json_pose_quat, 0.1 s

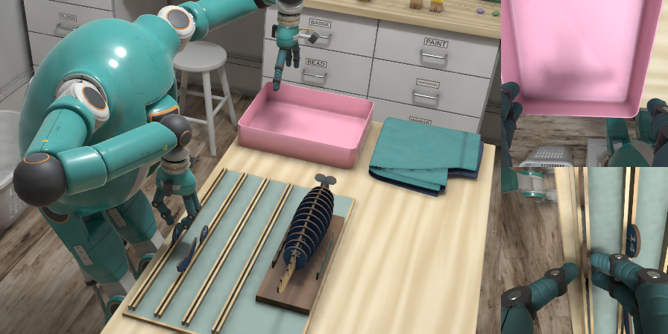R 302 -271 71, -1 2 -100, 100 1 -1, 12, tips 0 -15 146, 12 14 146, -12 14 146. L 372 287 187, 0 0 -100, 0 -100 0, 126, tips 0 75 145, 12 -74 147, -12 -74 147. Base. Camera 830 -1384 1062, -25 78 -57, 94 33 4
{"right": {"position": [0.302, -0.271, 0.071], "rotation": [0.011, -0.704, -0.710, -0.003], "gripper": 0.012, "thumb": [0.000, -0.015, 0.146], "index": [0.012, 0.014, 0.146], "middle": [-0.012, 0.014, 0.146]}, "left": {"position": [0.372, 0.287, 0.187], "rotation": [0.001, -1.000, 0.001, -0.001], "gripper": 0.126, "thumb": [0.000, 0.075, 0.145], "index": [0.012, -0.074, 0.147], "middle": [-0.012, -0.074, 0.147]}, "base": [0.000, 0.000, 0.000]}

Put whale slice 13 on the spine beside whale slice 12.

{"right": {"position": [0.303, -0.270, 0.062], "rotation": [0.010, -0.704, -0.710, -0.004], "gripper": 0.002, "thumb": [0.000, -0.009, 0.146], "index": [0.012, 0.011, 0.146], "middle": [-0.012, 0.010, 0.146]}, "left": {"position": [0.373, 0.287, 0.189], "rotation": [0.001, -1.000, 0.001, -0.003]}}
